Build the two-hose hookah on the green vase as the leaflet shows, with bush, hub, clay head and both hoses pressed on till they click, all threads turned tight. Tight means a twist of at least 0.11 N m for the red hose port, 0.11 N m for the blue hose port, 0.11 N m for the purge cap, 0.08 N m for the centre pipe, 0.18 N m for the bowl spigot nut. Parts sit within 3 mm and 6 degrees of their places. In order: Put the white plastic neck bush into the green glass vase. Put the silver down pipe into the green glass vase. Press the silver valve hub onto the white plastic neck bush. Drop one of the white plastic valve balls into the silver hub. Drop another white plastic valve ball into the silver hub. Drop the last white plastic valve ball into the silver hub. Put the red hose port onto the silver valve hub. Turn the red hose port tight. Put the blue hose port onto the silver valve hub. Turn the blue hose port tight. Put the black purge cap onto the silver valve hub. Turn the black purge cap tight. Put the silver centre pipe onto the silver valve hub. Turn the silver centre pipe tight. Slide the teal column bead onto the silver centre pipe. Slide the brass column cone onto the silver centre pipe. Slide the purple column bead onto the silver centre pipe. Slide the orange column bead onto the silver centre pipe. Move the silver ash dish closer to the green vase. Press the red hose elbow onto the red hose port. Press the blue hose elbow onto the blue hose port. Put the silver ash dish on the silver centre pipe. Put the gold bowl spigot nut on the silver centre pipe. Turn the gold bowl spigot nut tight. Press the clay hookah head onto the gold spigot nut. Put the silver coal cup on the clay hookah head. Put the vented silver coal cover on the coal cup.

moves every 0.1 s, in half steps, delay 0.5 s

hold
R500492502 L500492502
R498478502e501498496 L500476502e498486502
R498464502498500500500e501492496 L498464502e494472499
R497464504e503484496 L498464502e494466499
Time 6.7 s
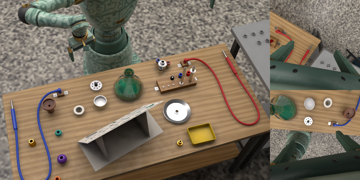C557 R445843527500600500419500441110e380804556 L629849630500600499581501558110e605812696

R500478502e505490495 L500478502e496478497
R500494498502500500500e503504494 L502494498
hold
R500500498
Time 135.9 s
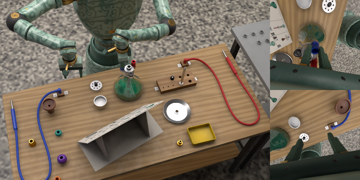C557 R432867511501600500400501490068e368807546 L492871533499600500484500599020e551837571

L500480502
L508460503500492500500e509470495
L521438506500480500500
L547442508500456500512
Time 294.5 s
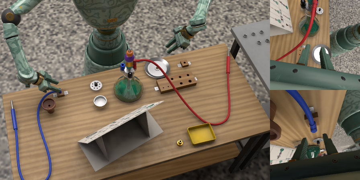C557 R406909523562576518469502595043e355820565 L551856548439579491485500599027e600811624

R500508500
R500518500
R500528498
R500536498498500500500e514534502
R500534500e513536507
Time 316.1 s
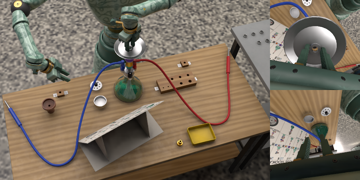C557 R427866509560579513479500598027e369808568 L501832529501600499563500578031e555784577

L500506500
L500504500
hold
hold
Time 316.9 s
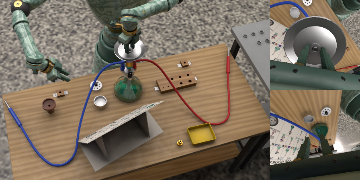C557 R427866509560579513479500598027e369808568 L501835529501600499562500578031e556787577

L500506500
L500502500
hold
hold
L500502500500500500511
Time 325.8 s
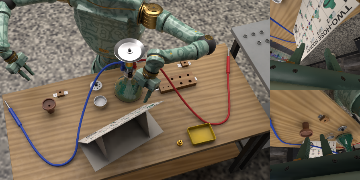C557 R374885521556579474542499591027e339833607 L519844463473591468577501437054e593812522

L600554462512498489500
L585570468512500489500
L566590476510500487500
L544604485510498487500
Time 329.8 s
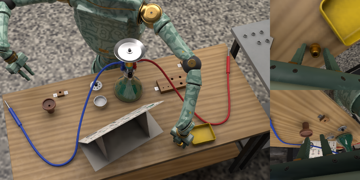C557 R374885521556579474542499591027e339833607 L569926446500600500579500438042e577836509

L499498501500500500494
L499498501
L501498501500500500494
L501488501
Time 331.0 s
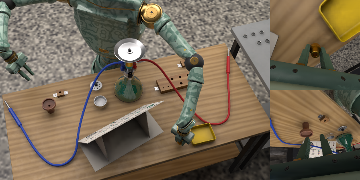C557 R374885521556579474542499591027e339833607 L569917446501600500579499438027e581831511

L500468500
L500486500
hold
hold
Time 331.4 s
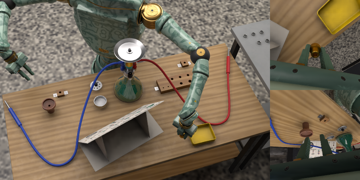C557 R374885521556579474542499591027e339833607 L569898446501600500579499438027e586823514

R501496501 L500494503
R501486501e501490501 L500484503e500492503
R499472501499500501500e503478503 L500472500e499486504
R500462503e504470504 L501462501e497480506
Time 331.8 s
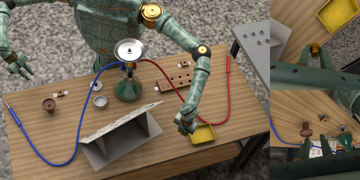C557 R374885521556579474542499591027e339833607 L569894446501600500579500438027e586822515

R501452501e506466503 L501452501e498474507
R500452500e506464500 L500452500e497470506
R500462500e506466500 L500462500e496472504
R501466501e504468501 L500464500499500499500e496472504
R501466501e504468501 L499464501e496472504
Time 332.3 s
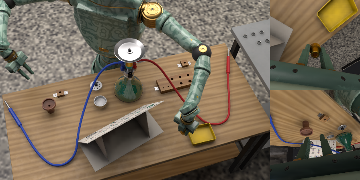C557 R374881521556579474542500591027e340829608 L569889446500600500578500438027e586819515

R499462501e504466501 L499462501e494472503
R500462500e504466501 L500462500e494470503
R501464501e506468500 L501464501e494470503
R501464501e506464500 L500462500e494468503
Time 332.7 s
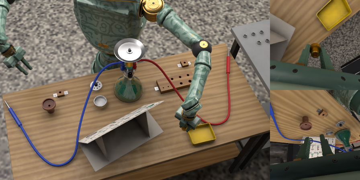C557 R374871521556579474542500591027e341821608 L569880446500600500579500438027e585813516

R500462500e504462501 L500462500e493468501
R500462500e506464500 L500462500e493470501
R500458500e506462500 L500458500e493468501
R500458500e503460500 L501456501e493466501
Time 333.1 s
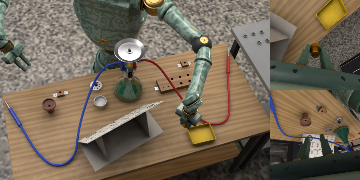C557 R374863521556579474542500591027e342814608 L569872446501600500578499438027e584806517

R499462501e503462500 L501462501e493468501
R499464501e504464499 L499466501e492472500
R500472500e506466500 L499472501e490474501
R501484501e504478499 L500482500500500500500e492486500
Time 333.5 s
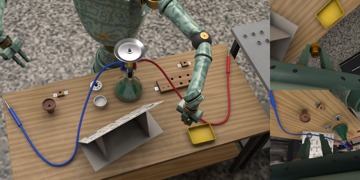C557 R374855521556579474542500591027e343805608 L569863446501600500578499438027e582799517

R501496501 L500494500e496498499
Le500504500
hold
hold
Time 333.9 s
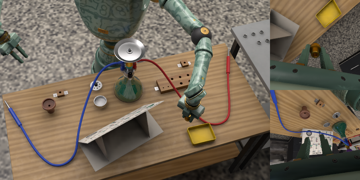C557 R374846521556579474542500591027e344797608 L569855446501600500579499438027e581792518

hold
B500500501
B499499509
B496499522
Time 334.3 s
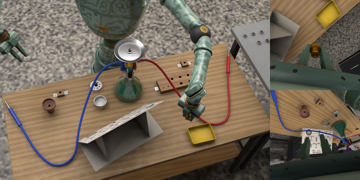C557 R374846521556579474542500591027e344796608 L569854446501600500579499438027e580793518

B494498534
R503496503500500500500 L503498503 B492497544
B491496554
B490495563
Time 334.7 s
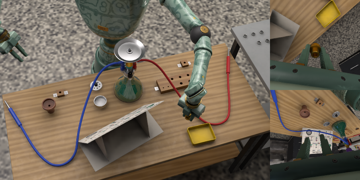C557 R374845521556579474542500591027e344796607 L569854447501600500579499438027e581793519

B488495570
B487495572
B487494574
B488494573
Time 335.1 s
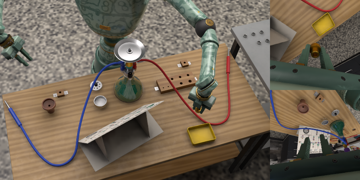C557 R385845512559579481531500595027e345796592 L587854461501600500585499448027e592793537

B488495571
B489495566
B490495558
B491497550
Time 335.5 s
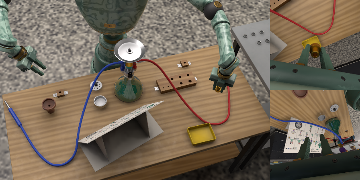C557 R407845500561579494510500600027e351796569 L615854494500600500595500468027e603793569

B493498539
B496498527
B498499514
hold
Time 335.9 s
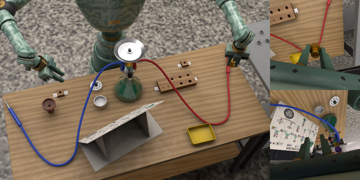C557 R430845492561579507489500599027e360796549 L635854531500600500599500488027e608793601

hold
hold
hold
R513502505500496500540 L502486504500498500500
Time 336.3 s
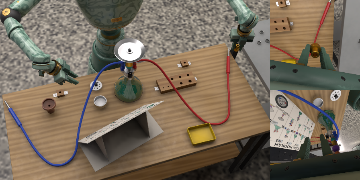C557 R442845491560579514478500598027e366796541 L642854551500600500600500499027e608793614

R527506509502492500540 L505468508500496500500
R550512515504486500540 L511442513500494500500
R575520522506478497526 L516418518500490500500
R594526528508472495500 L520398522500488500500
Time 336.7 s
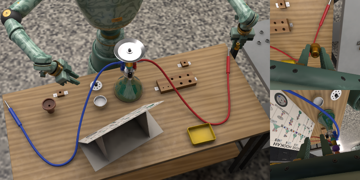C557 R442845491560579514478500598027e366796541 L642854551501600500600499499027e608793614

R606532533507466493500 L523386524500486502500
R609538537509464491500 L521380526502484502500
R605546539511462487500 L519378524502484500500
R591560541512458483500 L508376521500484500500
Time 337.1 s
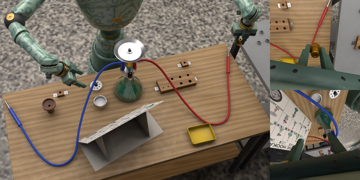C557 R453848494559578523467497594090e373800536 L645842553501600500600499504027e609788617

R575572542514456478500 L492378519500482500500
R560582550514460478500 L465386510502478500500
R546588557512468479500 L440396500502476500500e494428517
R539576560508480485500 L412420489500478500500e495426525
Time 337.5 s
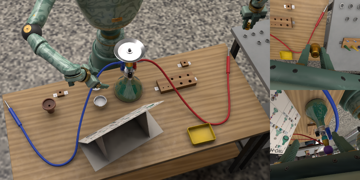C557 R477857502555571545442494581090e395809528 L649816559500600500599500515027e610778618

R534558557503490494500 L392444484500478502500e491436527
R527538541500496498500 L381468477500480504500e491452511
R517524524 L378486471500482504500e492470501
R507510509 L376498467500484502500
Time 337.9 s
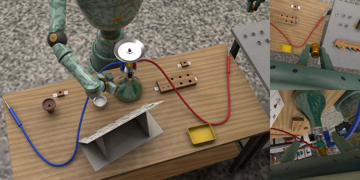C557 R491875513548556567420498559090e423818530 L643791560501600500595499531027e610764619

R500502502 L376504467500486502500
L376504467500486502500
L376504467500486502500
L376504467498486502500
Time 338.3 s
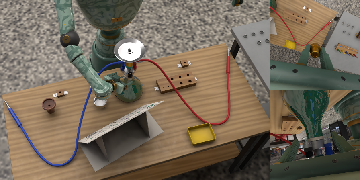C557 R497883522547553571417500555090e430823534 L621783556501600500590499543027e609755623

L376504467498484502500
L376502467498484502500
L376504467500486502500
L376504467500486502500e454476430
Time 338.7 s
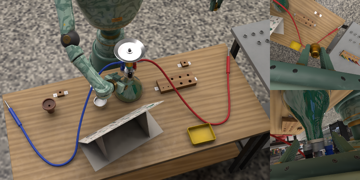C557 R497884523547553571417500555090e430823534 L591784548501600501584499554027e606748616

L376504467498486502500e448480427
L374500467498486500500e438474430
L374498469498484500500
L374496471498484502500
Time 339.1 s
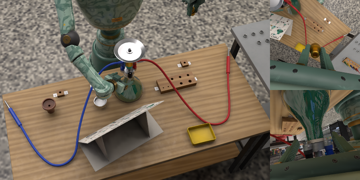C557 R497884523547553570417500555090e430823534 L564785541501600501577499563027e598741603

L374494473498486502500
L377502475498484502500
L387520480498482502500
L420562486498482500500
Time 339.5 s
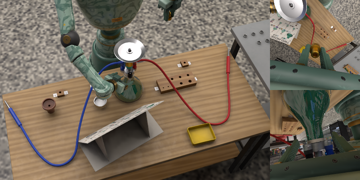C557 R497884522547553570417500556090e430823534 L537785534501600500569499572027e584735588

L455602493498482500500
L482622498498484502500
L494624501498486502500
L498612500498486502500
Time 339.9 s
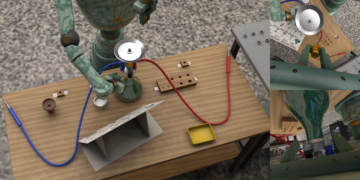C557 R497884522547553570417500556090e430823534 L511786528500600501560499580027e565730576

L498596502500488502500
L498568502500492500500
L500540502
L498520502
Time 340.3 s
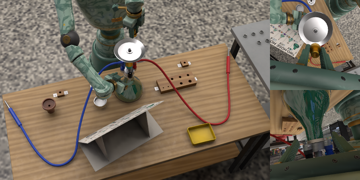C557 R497884522547553570417500556090e430823534 L505811527501600500549499587027e562740568

hold
hold
hold
hold
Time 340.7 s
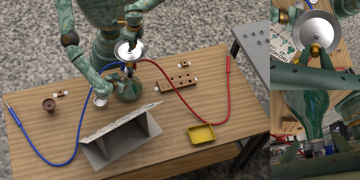C557 R497884522547553570417500556090e430823534 L505827527500600500544500590027e562748565

hold
L502498504
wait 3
R505506508502504498500
R512512517506508495500
